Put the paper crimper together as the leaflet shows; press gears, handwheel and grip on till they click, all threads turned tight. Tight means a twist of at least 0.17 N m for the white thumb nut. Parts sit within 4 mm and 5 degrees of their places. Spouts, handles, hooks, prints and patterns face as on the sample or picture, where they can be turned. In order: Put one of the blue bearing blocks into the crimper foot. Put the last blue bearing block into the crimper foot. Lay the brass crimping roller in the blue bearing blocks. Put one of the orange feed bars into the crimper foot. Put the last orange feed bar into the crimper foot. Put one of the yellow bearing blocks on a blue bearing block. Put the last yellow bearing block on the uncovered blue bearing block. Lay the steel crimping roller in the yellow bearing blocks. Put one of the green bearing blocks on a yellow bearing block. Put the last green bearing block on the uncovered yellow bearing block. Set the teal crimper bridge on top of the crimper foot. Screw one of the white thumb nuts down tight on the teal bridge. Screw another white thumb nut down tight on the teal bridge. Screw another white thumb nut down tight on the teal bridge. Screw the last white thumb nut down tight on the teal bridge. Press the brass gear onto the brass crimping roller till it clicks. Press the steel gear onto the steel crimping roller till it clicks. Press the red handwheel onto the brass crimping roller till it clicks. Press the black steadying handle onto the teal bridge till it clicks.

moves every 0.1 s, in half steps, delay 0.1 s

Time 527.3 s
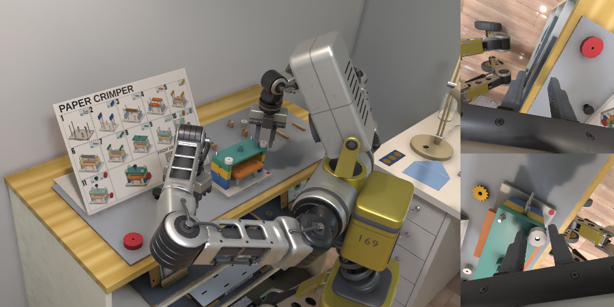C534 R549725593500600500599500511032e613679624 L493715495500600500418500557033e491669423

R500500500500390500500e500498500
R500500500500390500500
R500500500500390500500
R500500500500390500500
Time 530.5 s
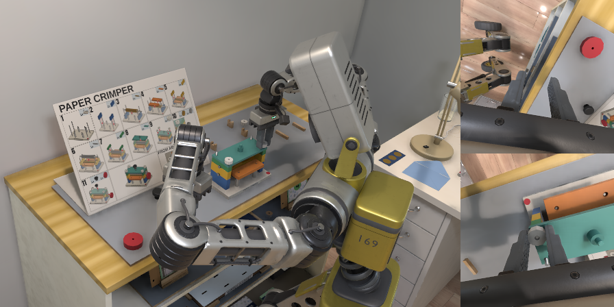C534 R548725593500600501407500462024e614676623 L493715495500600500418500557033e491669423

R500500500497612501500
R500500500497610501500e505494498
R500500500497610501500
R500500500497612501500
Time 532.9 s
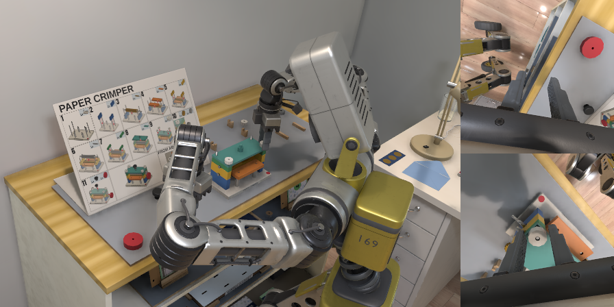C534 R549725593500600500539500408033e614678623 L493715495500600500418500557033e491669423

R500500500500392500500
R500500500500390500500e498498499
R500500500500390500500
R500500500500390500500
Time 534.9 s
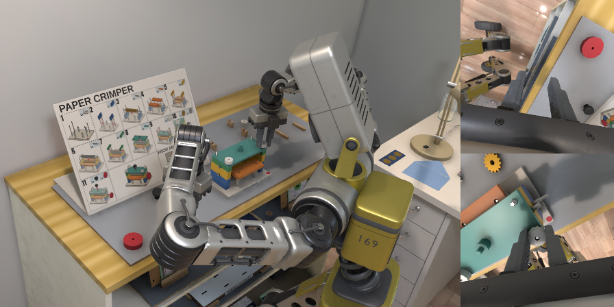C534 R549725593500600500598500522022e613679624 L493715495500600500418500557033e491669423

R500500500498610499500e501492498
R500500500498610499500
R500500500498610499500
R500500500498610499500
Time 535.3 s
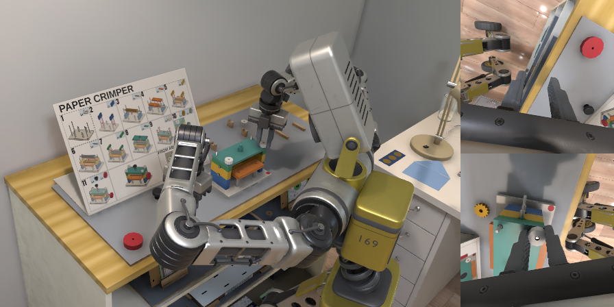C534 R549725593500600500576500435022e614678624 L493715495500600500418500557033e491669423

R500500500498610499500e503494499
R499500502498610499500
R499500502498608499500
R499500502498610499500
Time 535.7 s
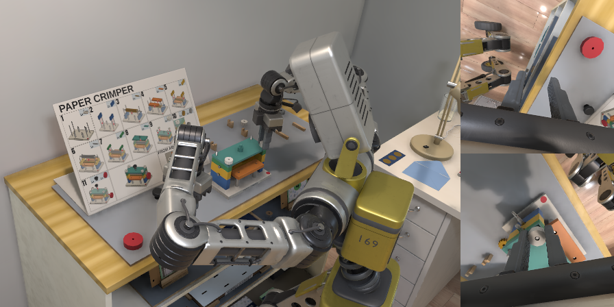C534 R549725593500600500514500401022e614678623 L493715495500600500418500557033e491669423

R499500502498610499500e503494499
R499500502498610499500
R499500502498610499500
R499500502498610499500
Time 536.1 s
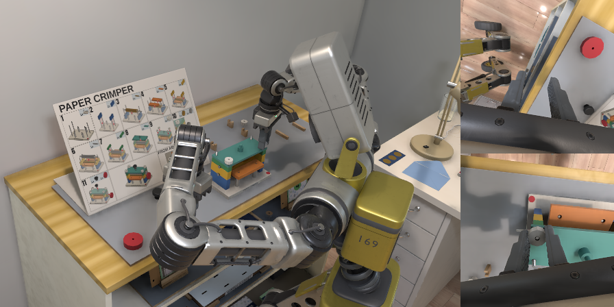C534 R549725593500600500437500423022e614677623 L493715495500600500418500557033e491669423

R499500502498610499500e503494499
R499500502498610499500
R499500502498610499500
R499500502497610501500
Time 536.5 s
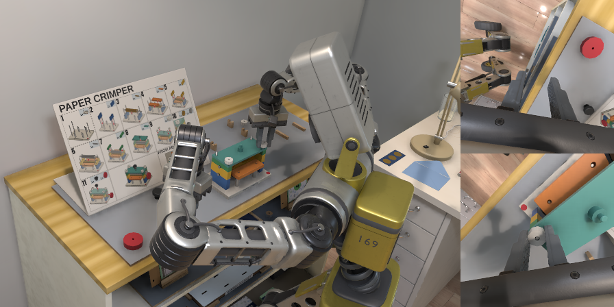C534 R549725592500600500400500504022e614676623 L493715495500600500418500557033e491669423

R499500502497610501500e507494499
R499500502498610499500
R499500502500604500500
R499500502500566500500
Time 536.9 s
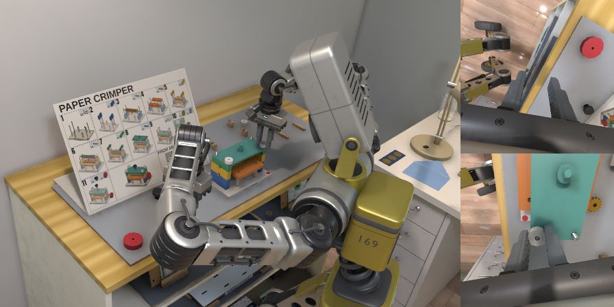C534 R549725592500600500429500571022e614675623 L493715495500600500418500557033e491669423

R500500500500484500500
hold
hold
hold
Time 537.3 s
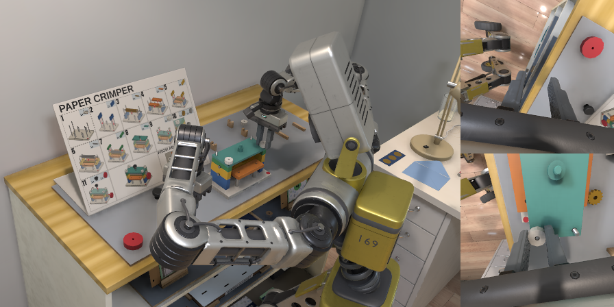C534 R549725592500600500422500562022e614675623 L493715495500600500418500557033e491669423

hold
R500500500500498500510
R500500500500498500509
hold
hold
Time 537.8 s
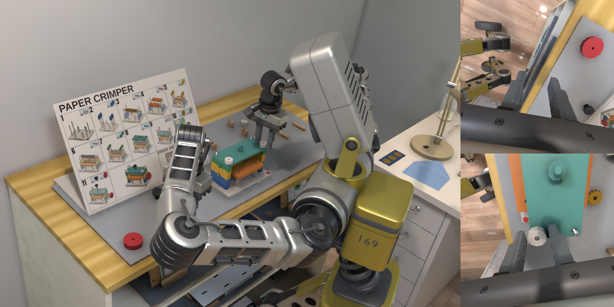C534 R548725593500600500421500562031e614675623 L493715495500600500418500557033e491669423

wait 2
R500492500500498500500
R496480498500496500500
R483470493500492500500
R467464486500488500509
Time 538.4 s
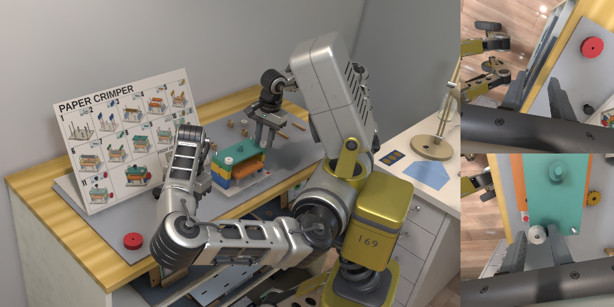C534 R547722592500600500419500559031e612673623 L493715495500600500418500557033e491669423

R446472479500480500500
R427482472500474500500e423464487
R418492468500472500500e415466481
R416496467500470500500e412474476
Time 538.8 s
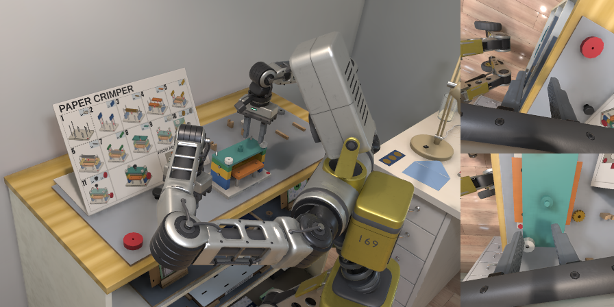C534 R535717587501600500411501546040e596666620 L493715495500600500418500557033e491669423

R413502463499468502500
R410506462501466503500
R407510463501466503500
R407514463500466500500
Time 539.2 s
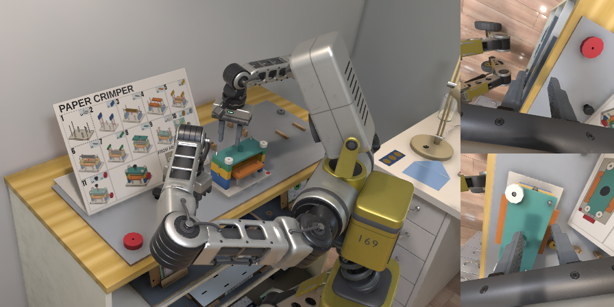C534 R515718579500600500403500523040e576664613 L493715495500600500418500557033e491669423

R413526465500468500500
R418540468499470502500
R424554470499472502500
R428566474501474503500
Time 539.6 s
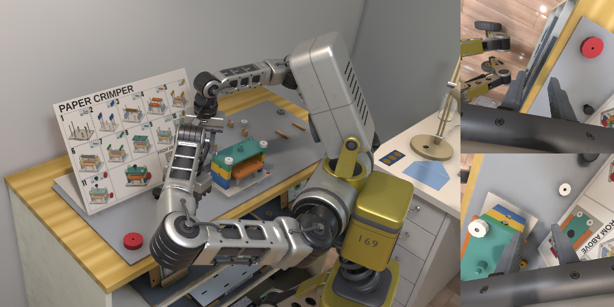C534 R497724571501600500400501499040e559669603 L493715495500600500418500557033e491669423

R439568479501478503500
R453562482502484501500
R472544490500490500500
R486526496
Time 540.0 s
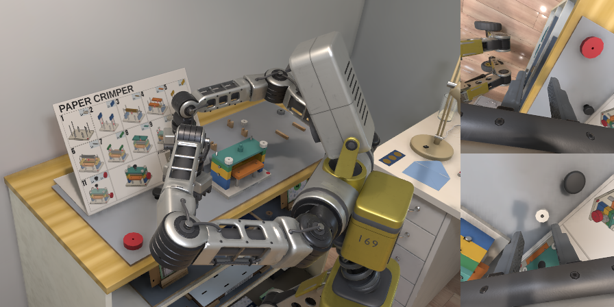C534 R485738566501600500401501484040e550677595 L493715495500600500418500557033e491669423

R496512500499498502500
hold
hold
hold
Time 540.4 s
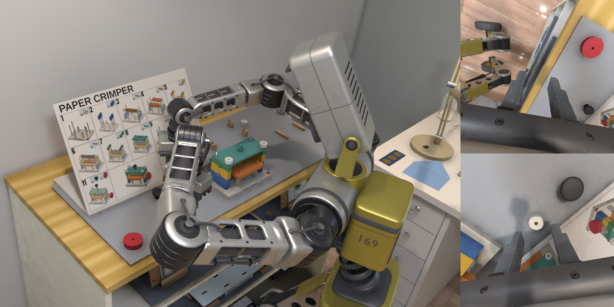C534 R484741566500600500402500482040e549678595 L493715495500600500418500557033e491669423

R500510500
R501520498
R503530499500502500500
R503536499
R503536499500502500500
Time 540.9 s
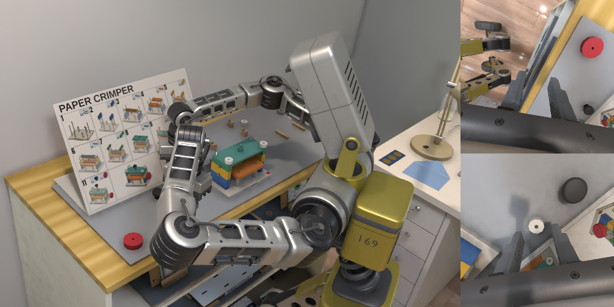C534 R484745566500600500401500483040e549680596 L493715495500600500418500557033e491669423

R501528498
R499520497
R500514500
R500508500
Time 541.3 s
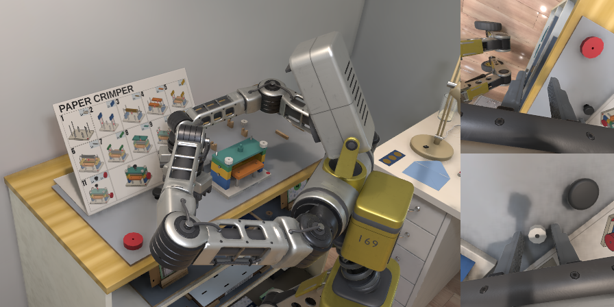C534 R484751566500600500401500484040e549683595 L493715495500600500418500557033e491669423

hold
R500500500
R500500500500500500460
hold
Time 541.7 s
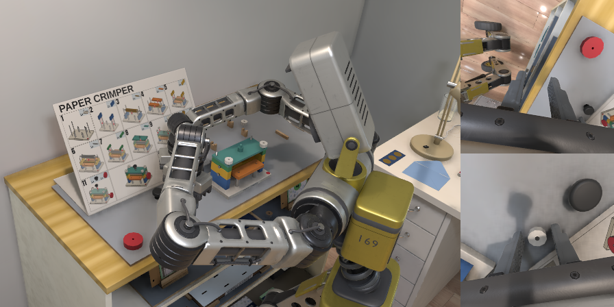C534 R484752566500600500401500484040e549683596 L493715495500600500418500557033e491669423

hold
hold
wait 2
R500490500
R502480501
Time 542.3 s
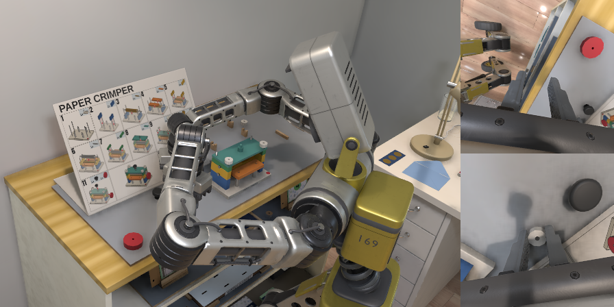C534 R484750566500600500401500484024e549683596 L493715495500600500418500557033e491669423

R509462504500498500500
R518448508500494500500
R531436513500488500500
R543432516500486500500
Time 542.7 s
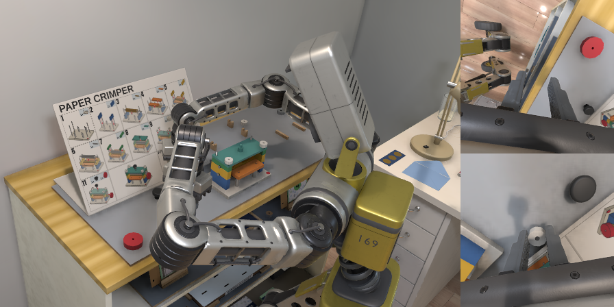C534 R488741567500600500402500479024e553677599 L493715495500600500418500557033e491669423

R551428517500484500500e545456532
R555428519501482498500e548454529
R557432520501480498500e550466530
R558438522498480499500e552474531
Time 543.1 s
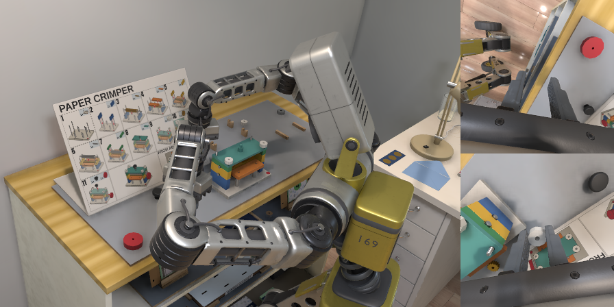C534 R500725571499600500406499466024e563668606 L493715495500600500418500557033e491669423

R558450522498482499500e552482531
R552464520501484498500
R538482514501488498500
R521494507500492500500
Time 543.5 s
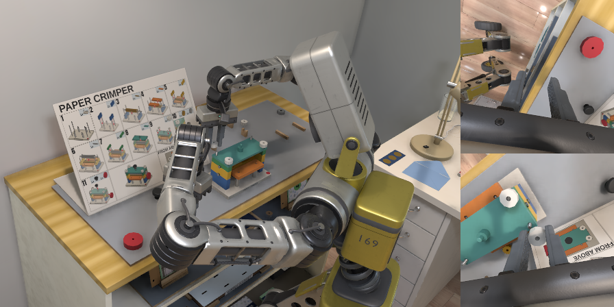C534 R511717576500600500411500455024e573665612 L493715495500600500418500557033e491669423

hold
R502500501
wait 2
R500508500
R500518500
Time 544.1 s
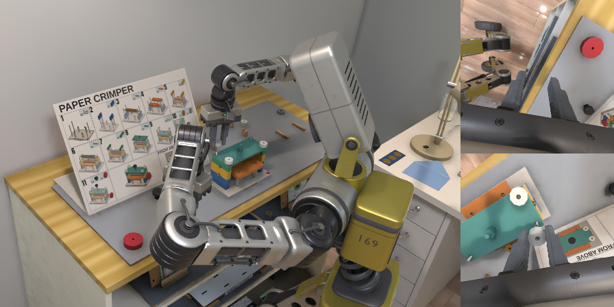C534 R512717576499600500411500454024e574666613 L493715495500600500418500557033e491669423

R502522501
R501522498
R501520498
R500518500501500498500
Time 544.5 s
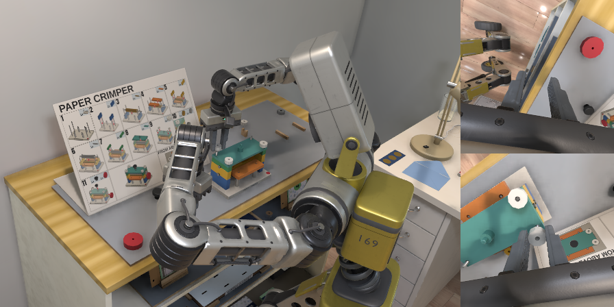C534 R512721576500600500411500454024e574668613 L493715495500600500418500557033e491669423

R500516500
R500512500
R500506500
hold
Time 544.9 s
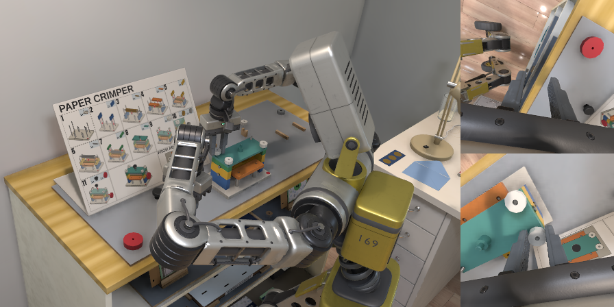C534 R512724576500600500411500454024e574669613 L493715495500600500418500557033e491669423

hold
R500502500500544500500
R500502500500590500500
R500502500500606500500
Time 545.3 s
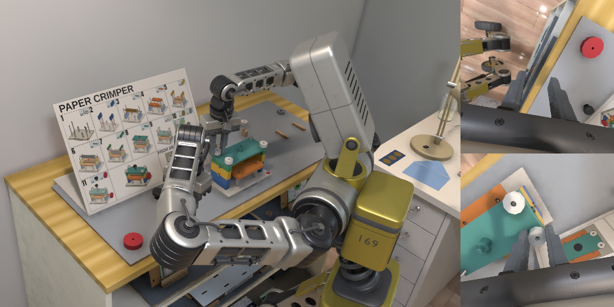C534 R512724576500600500403500475024e574668613 L493715495500600500418500557033e491669423

R500502500500602500500e502482494
R502502501500578500500
R502502501500550500500
R502502501500538500500
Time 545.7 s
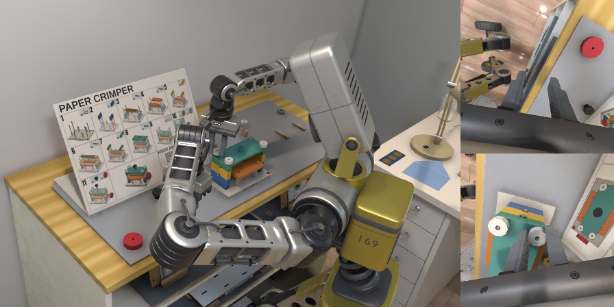C534 R512724576500600500408500539024e574665612 L493716495500600500418500557033e491669423

R502502501500536500500
R502502501500534500500
R502502501500532500500
R502502501500520500500
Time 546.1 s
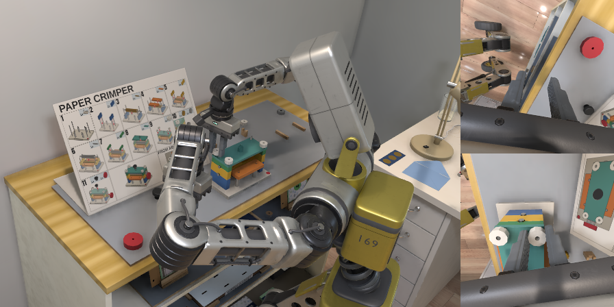C534 R512725576500600500421500562024e574665612 L493715495500600500418500557033e491669423

R502502501500500500510
R502502501500454500509
R500500500500416500500
R500498500500424500500
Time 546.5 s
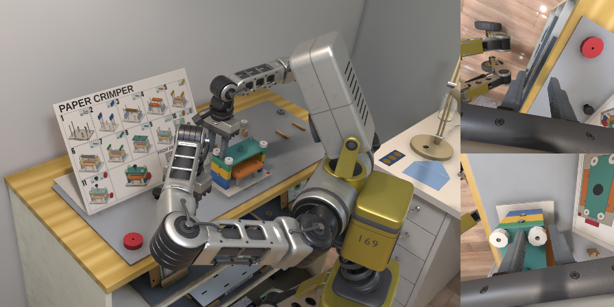C534 R512725576500600500408500539033e574666613 L493715495500600500418500557033e491669423

R500500500500448500500
R500500500500460500500
R500500500500464500500
R500500500500464500500
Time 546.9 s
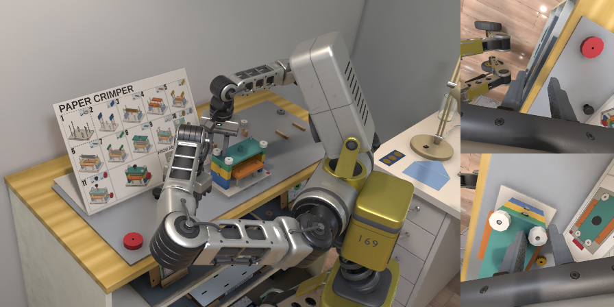C534 R512725576500600500400500509033e574668613 L493715495500600500418500557033e491669423

R500500500500460500500
R500500500500434500500e500502500
R500500500500406500500
R500500500499392502500
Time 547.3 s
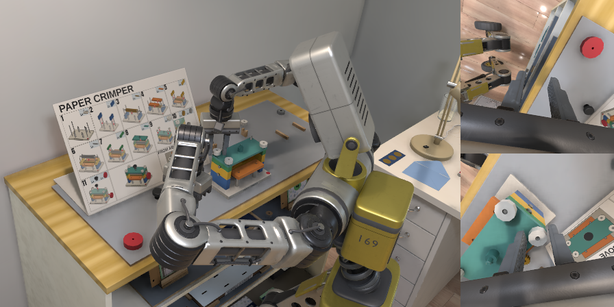C534 R512725576501600500406500467033e574669613 L493716495500600500418500557033e491669423

R499500502499390502500
R500500500500390500500
R500500500500390500500e497506501
R498500499500388500500
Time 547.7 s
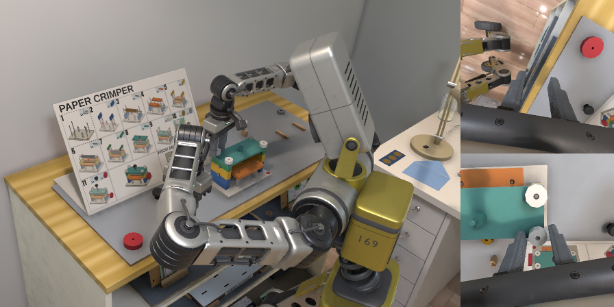C534 R512725576500600500461500408033e574672614 L493715495500600500418500557033e491669423

R500500500500388500500
R501502498500390500500
R500500500500390500500
R500500500500390500500
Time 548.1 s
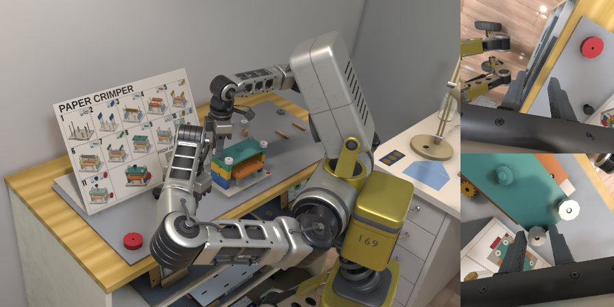C534 R512725576500600500551500414033e573674614 L493715495500600500418500557033e491669423

R500500500500390500500e498504499
R500500500500390500500
R500500500500390500500
R500500500500388500500
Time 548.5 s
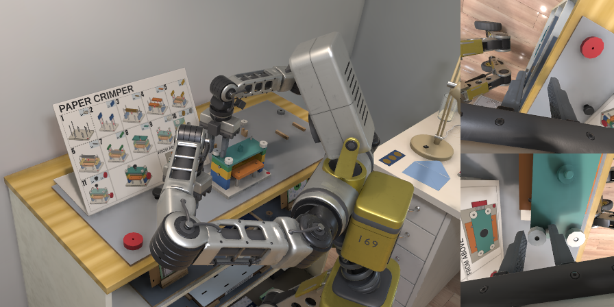C534 R512725576500600500595500470033e573676615 L493715495500600500418500557033e491669423

R500500500498388499500
R500500500498390499500e501508503
R500500500500390500500
R500500500500390500500
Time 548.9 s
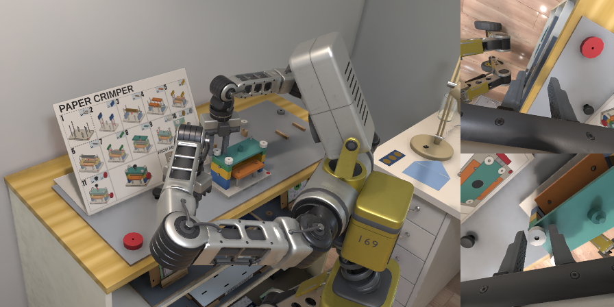C534 R512725576500600500581500559033e572678615 L493715495500600500418500557033e491669423

R500502500500390500500
R500500500500390500500e500502500
R500500500500390500500
R500500500500390500500
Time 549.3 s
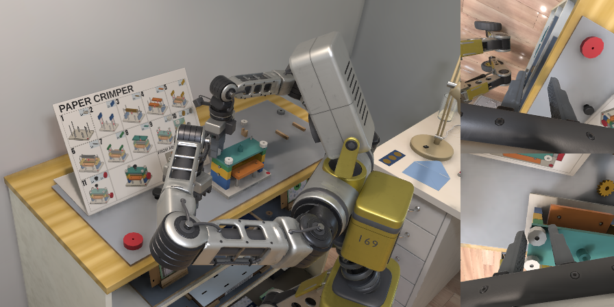C534 R512725576501600500521500598033e572680615 L493716495500600500418500557033e491669423

R500500500500396500500
R500500500500434500500
R500500500500484500468
R500500500500544500500
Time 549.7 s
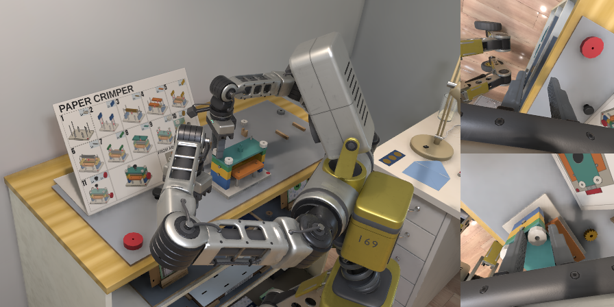C534 R512725576500600500463500593033e572681615 L493715495500600500418500557033e491669423

R500500500500588500500e501488498
R500500500500608500500
R500500500500610500500
R500500500500610500500
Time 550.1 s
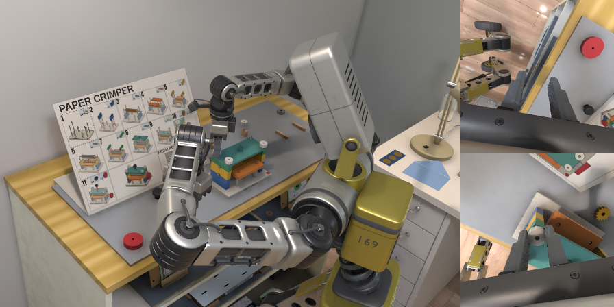C534 R512725576500600500526500597024e572679615 L493715495500600500418500557033e491669423

R500500500500610500500
R500500500500612500500
R500500500500612500500e503484499
R500500500500610500500
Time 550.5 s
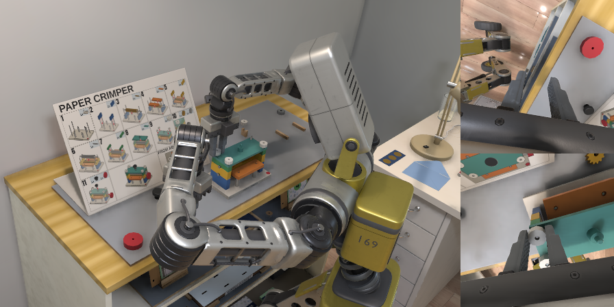C534 R512725576500600500589500546024e572677615 L493715495500600500418500557033e491669423

R500500500500610500500
R500500500500610500500
R500500500500610500500
R500500500501612498500
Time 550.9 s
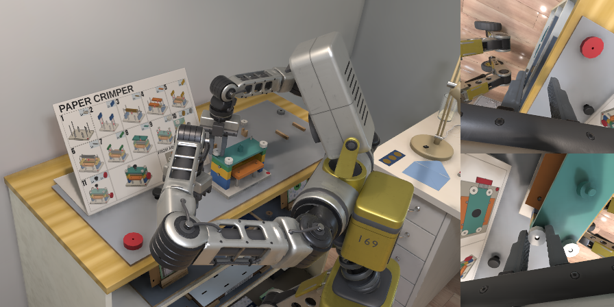C534 R512725576500600500590500456024e573676615 L493715495500600500418500557033e491669423

R500500500501612498500e503488499
R502500501500610500500
R502500501500610500500
R502500501500610500500e502484496
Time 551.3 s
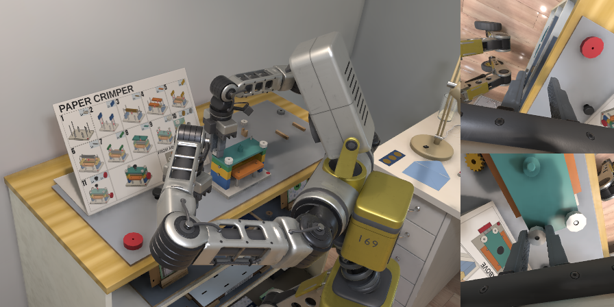C534 R512725576500600500538500407024e573674614 L493715495500600500418500557033e491669423

R500500500500610500500
R500500500498612499500
R500500500500612500500
R501500498500610500500
